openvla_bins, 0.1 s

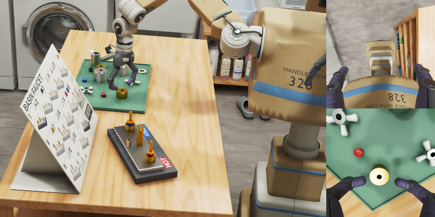R -148 -77 1978, -8 87 48, 66 -31 68, 51, tips 0 -34 132, 0 33 132. L 469 -66 1480, -7 87 49, -99 -13 8, 126, tips 0 75 146, 0 -74 147. Base. Camera 1810, 8 -87 -48

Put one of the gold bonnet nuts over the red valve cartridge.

127 131 129 128 128 128 103 128 128 128 128 128 128 128 128 128 128 128 128 255 128 128 128 128 128 128 128 128 128
